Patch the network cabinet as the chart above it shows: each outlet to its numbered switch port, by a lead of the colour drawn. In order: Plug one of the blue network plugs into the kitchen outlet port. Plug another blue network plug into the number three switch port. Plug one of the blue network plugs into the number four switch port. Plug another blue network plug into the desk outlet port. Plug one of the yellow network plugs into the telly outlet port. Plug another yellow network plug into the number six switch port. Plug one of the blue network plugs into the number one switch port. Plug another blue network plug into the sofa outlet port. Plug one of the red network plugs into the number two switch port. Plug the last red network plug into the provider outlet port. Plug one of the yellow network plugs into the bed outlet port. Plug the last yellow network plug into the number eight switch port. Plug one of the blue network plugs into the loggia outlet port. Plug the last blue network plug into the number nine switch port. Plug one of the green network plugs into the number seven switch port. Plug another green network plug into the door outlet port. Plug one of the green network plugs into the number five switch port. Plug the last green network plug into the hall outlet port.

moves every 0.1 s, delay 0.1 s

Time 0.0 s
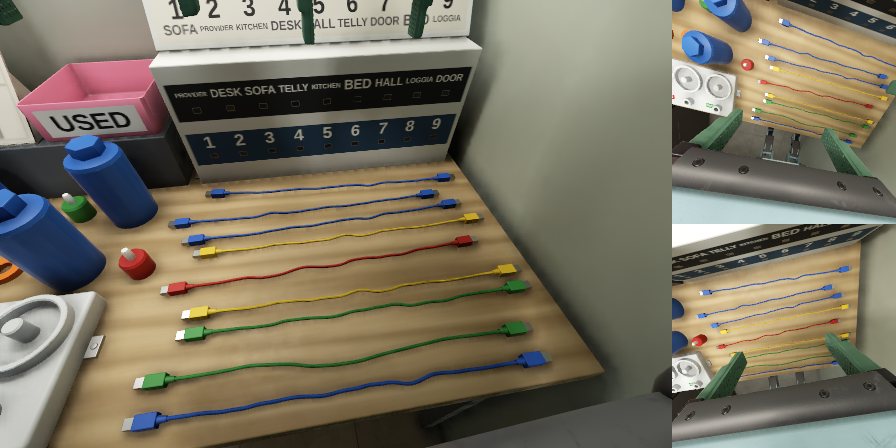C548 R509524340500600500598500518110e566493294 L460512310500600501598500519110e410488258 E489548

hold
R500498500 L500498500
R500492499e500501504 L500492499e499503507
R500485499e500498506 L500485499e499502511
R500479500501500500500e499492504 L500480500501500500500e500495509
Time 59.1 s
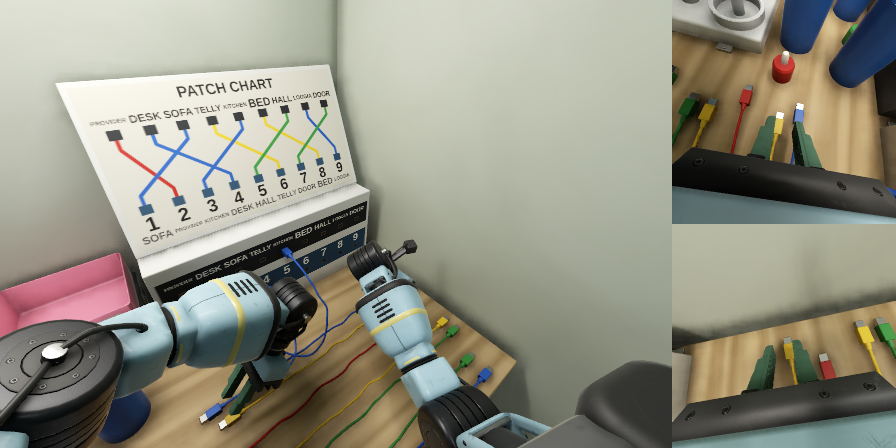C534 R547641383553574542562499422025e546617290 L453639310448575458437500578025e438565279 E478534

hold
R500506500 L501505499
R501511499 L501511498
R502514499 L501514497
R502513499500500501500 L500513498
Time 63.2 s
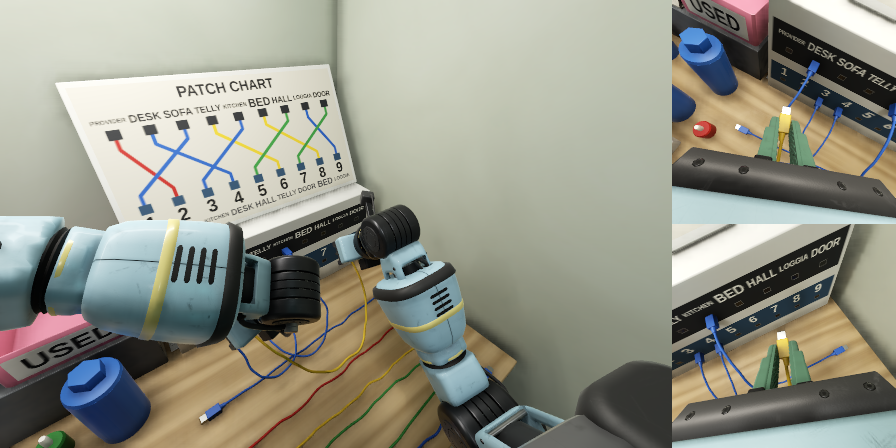C534 R506606374472575560590500543015e553616293 L458603330446574540560500580015e426529275 E478534

R467522509500486501500 L497499521500516500500
R476531510500491501500 L497499516500511500500
R485537511 L496499510500506500500
R491538511 L497500505500504500500
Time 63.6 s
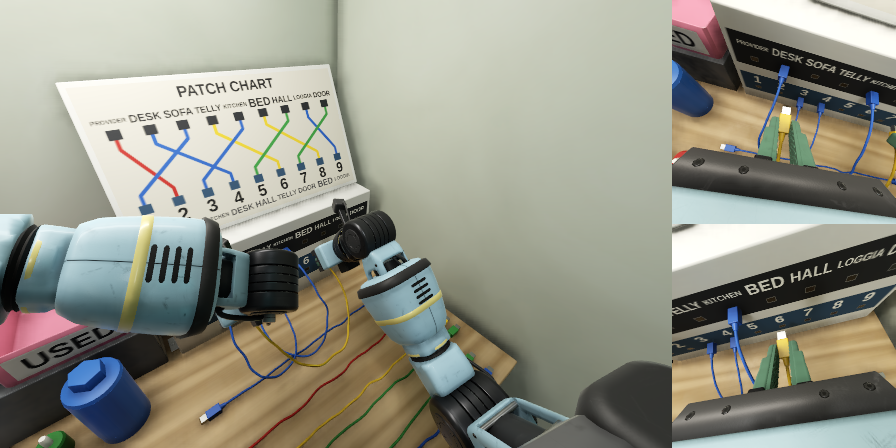C534 R492615377460575553580500560015e551615294 L457603338456574551576500565015e422529274 E478534

R493535511501500500500 L498500503500503500500
R493529510 L498500502
R494522509
R497512505
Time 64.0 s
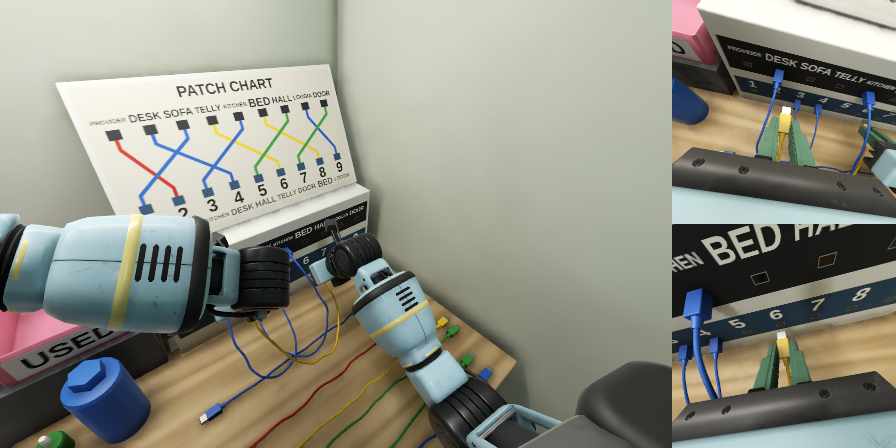C534 R488630382459574553579500561015e550616292 L456602340459574553579501561015e420529274 E478534

R499504501
hold
hold
hold
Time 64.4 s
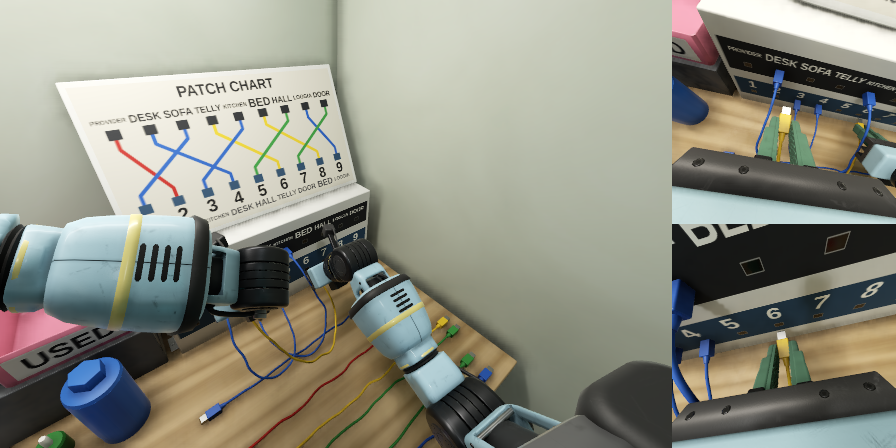C534 R487633383459574553579500561015e549616292 L455603340458574553579501561015e420529274 E478534

hold
hold
hold
hold
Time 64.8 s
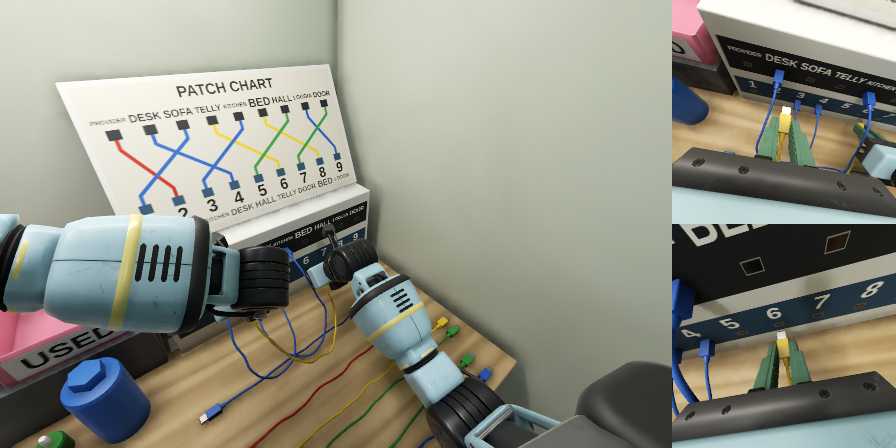C534 R488633383459574553579500561015e549616292 L455603340458574553579501561015e420529274 E478534

hold
R497500504499500499500
R494500507
R493500508
R494500507
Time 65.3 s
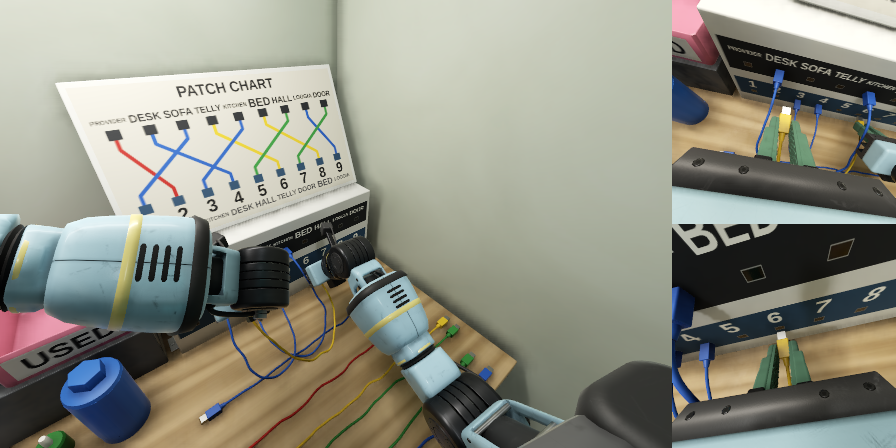C534 R486633385460575553579500561015e548615294 L455603340458574553579501562015e420529274 E478534

R494499508
R494500508
R496500507
R497500505
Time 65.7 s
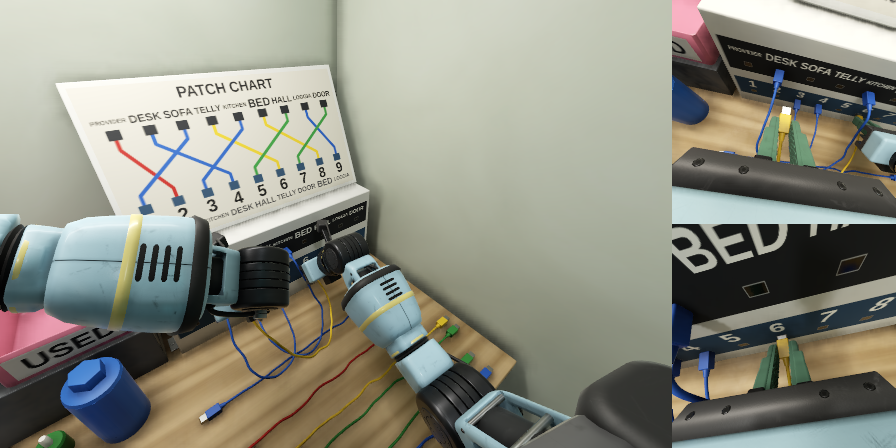C534 R484633388460575552579500561015e545612296 L455602340458574553579501562015e420529274 E478534

hold
hold
R495501507
R494501509
R493501509
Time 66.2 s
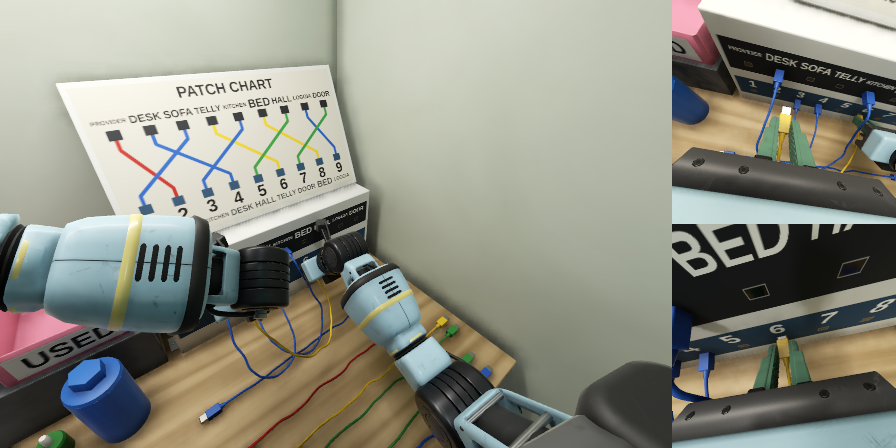C534 R484633388460575552579500561015e545612297 L455602340458574553579501561015e420529274 E478534

R494501509
hold
R495501508
R498501503
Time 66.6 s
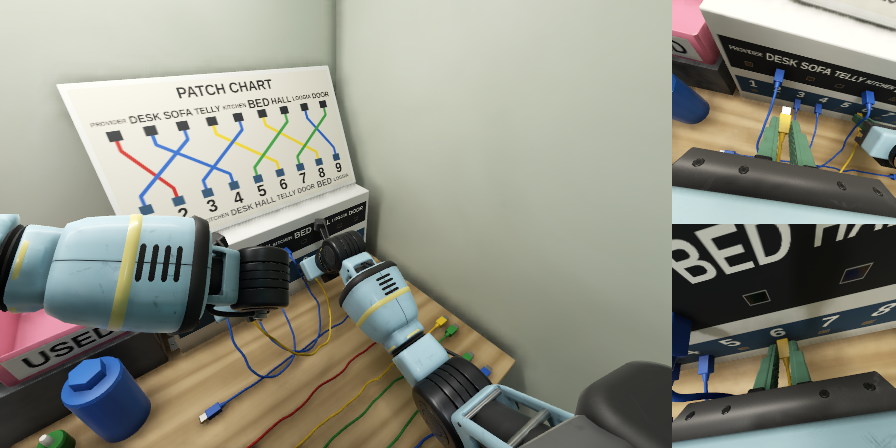C534 R483634389460576552579500562015e544611298 L455602341458574553579500562015e419529275 E478534

R502500498
R502500497
hold
R499500500
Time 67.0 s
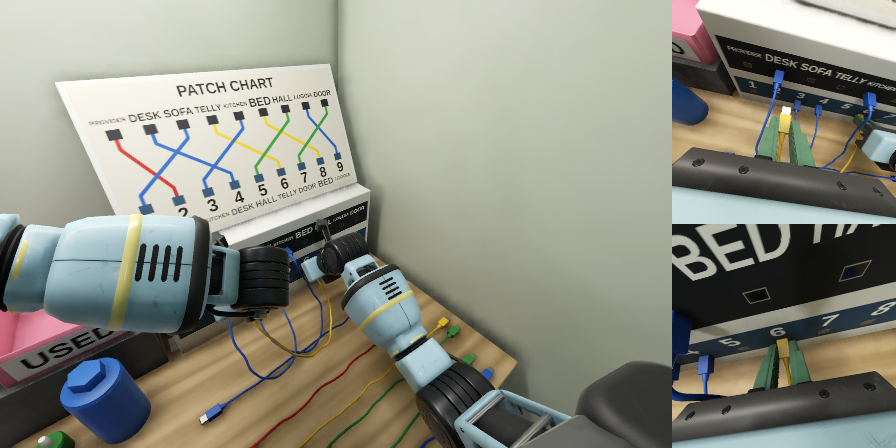C534 R484633388460575553579499561015e546612295 L456603340458574553579501561015e420529273 E478534

R498500503
R498500503
hold
hold
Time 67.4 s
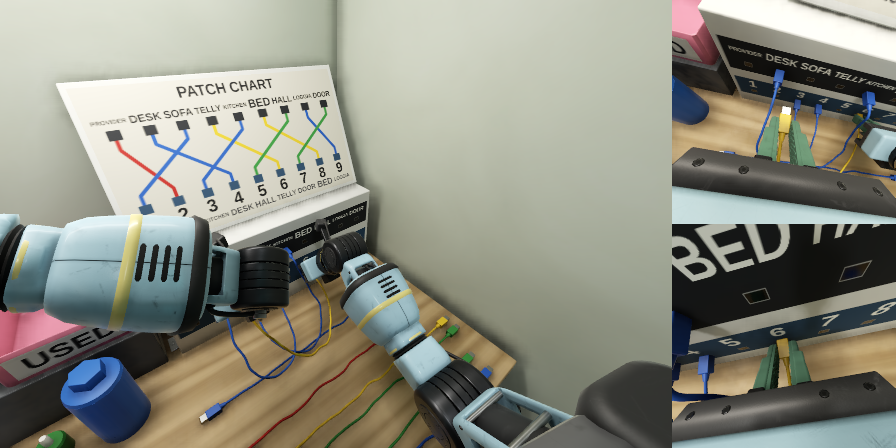C534 R483634388460575552579500561015e545612297 L455602340458574553579501562015e420529274 E478534

R498500503500500500510
hold
hold
R500499500500501500500
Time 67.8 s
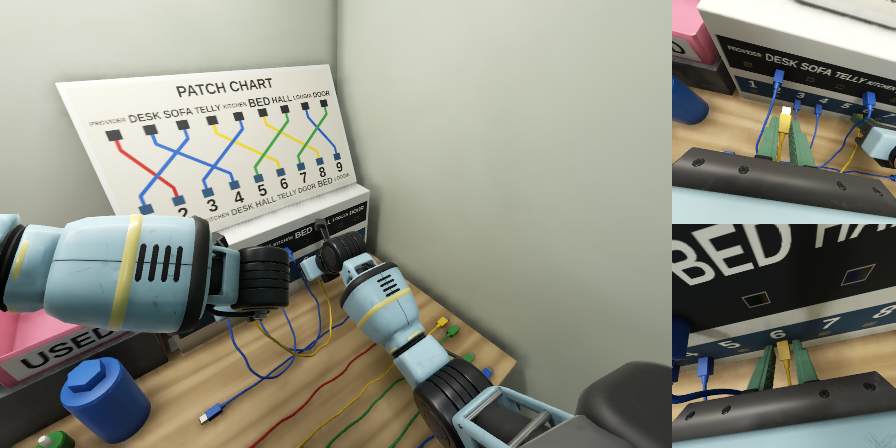C534 R483634389460575552579500562025e545611297 L456603340458574553579501561015e420529273 E478534

R502494497
R505486493
R509476489500501501500
R512470485
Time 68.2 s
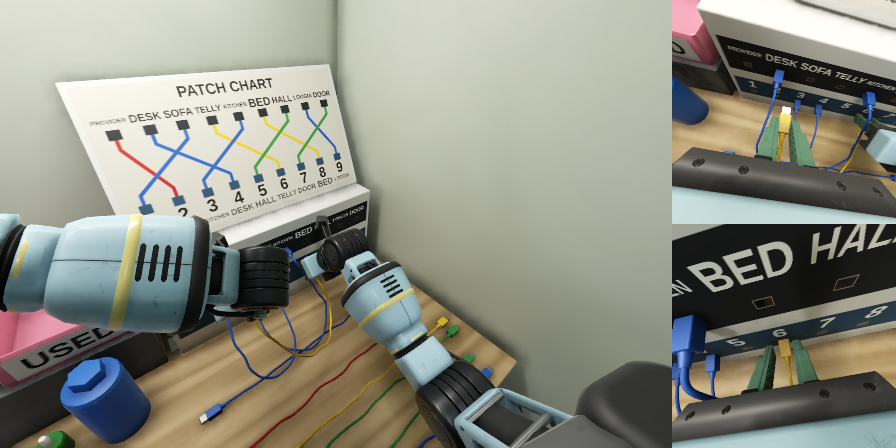C534 R484629387460575553579500561025e546612296 L456603340458574553579501561015e420529274 E478534

R515464483 L501500500
R517459482 L502500501
R523461485500502500500 L505500505500501499500
R533466490500506500500 L509500509
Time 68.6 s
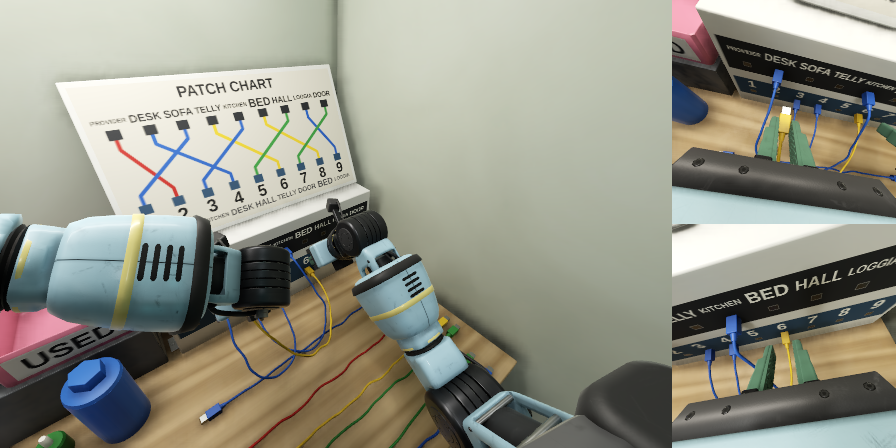C534 R490615381459574553580500561025e549613296 L456603341458574553579501562015e420529274 E478534

R541473496499509500500 L515500515
R547479501499511499500 L520500519
R549483504499512499500 L524500524
R548485505500511500500 L528501529
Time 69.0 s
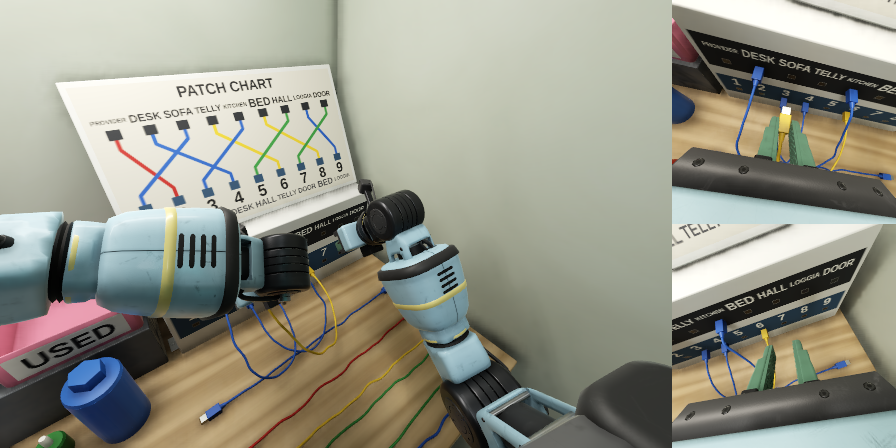C534 R509602378468574558587500549025e555613298 L463603348459575553579500561015e426531276 E478534

R537489504500509500500 L521504532
R522493502500506500500 L504508533
R509497501 L490511530
R502499500 L484510524
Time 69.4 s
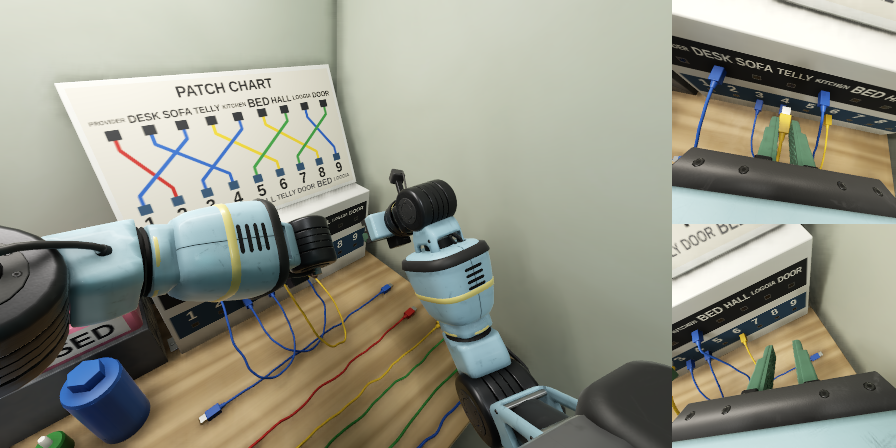C534 R522597380474574562592500538025e561612299 L469605361459575552579500561015e439539279 E478534

L488506515
L495502506
L499500501
hold
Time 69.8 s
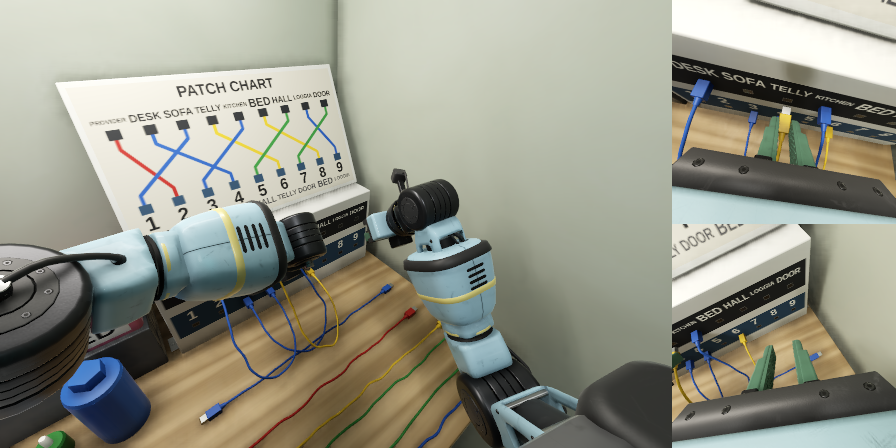C534 R523597380474574562592500538025e562612299 L465607367460575553579500561015e441544280 E478534

hold
hold
hold
hold
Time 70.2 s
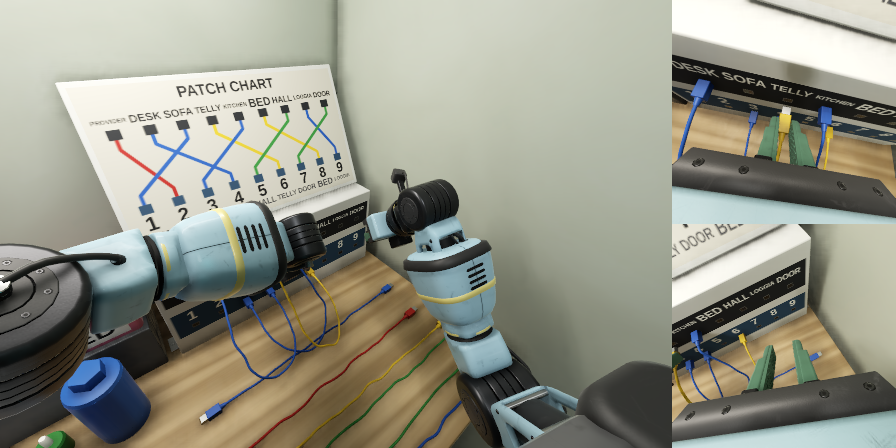C534 R523597380474574562592500538025e562612299 L465607367460575553579500561015e441544280 E478534

hold
L498500502501500500500
L496499505
L494499506501499500500
